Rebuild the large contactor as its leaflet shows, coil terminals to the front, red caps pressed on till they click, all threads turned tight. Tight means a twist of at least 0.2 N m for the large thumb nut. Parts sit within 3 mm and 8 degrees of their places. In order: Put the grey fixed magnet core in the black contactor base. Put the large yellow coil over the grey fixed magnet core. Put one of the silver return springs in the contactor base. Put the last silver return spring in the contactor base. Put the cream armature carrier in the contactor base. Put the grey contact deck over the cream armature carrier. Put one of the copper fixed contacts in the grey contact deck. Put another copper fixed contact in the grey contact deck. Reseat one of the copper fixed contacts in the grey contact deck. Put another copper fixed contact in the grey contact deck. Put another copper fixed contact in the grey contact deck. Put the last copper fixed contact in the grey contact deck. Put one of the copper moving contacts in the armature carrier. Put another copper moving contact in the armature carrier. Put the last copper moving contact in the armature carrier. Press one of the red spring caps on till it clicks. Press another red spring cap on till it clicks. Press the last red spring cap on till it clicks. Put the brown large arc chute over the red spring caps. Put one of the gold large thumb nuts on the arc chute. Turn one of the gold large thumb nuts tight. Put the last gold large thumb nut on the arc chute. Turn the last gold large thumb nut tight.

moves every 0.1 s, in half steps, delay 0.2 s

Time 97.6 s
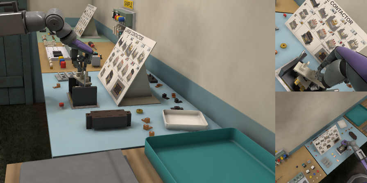C519 R451586550499600500585501552000t515540621i517558621m507532570r492528564l483531556e405539528

hold
R497496500500508500500t502520490i503479492
R497496500500516500500t502517492i503482494
R496496501500520497500t502516492i502483494
R496496498500522497500t503514494i500484495
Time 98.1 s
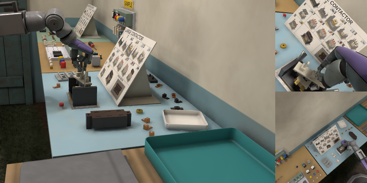C519 R451586550499600500586501551000t515540621i518558621m507532570r492528564l483531556e405539529

R496498498500522497500t505514494i499486495
R497496500500522497500t506514494i500487496
R497496500500520497500i501488496
R497496500500520500500i501489497
R497496500500514500500
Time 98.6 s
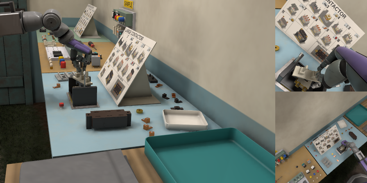C519 R451587550501600501595499533000t514538622i517556621m507532570r492528564l483531556e400540533

Rt503515494
R498496497
Rt502515494i502490497
hold
hold
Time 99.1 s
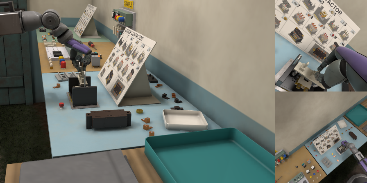C519 R451587550501600501597499525000t516538622i517556621m507532570r492528564l483531556e399540534

hold
R499496498500498503500
R502496499498496507500
R502500499
R499504498
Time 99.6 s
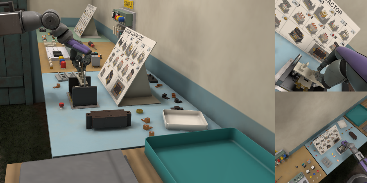C519 R451587550500600500597500526000t516538622i517557621m507532570r492528564l483531556e401539534

hold
hold
R499496498
hold
hold
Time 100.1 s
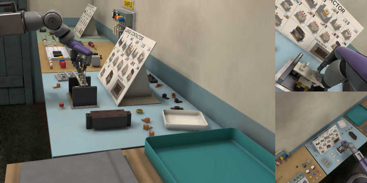C519 R451588550498600499596502527000t516538622i517557621m507532570r492528564l483531556e401540535

hold
R499496498498504501500
R499496498498508501500
R499498498
R496502498
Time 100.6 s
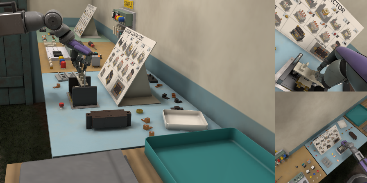C519 R451588550497600499597503525000t516538622i517557621m507532570r492528564l483531556e402540535

R496504498
R499504498
R499500498
hold
hold
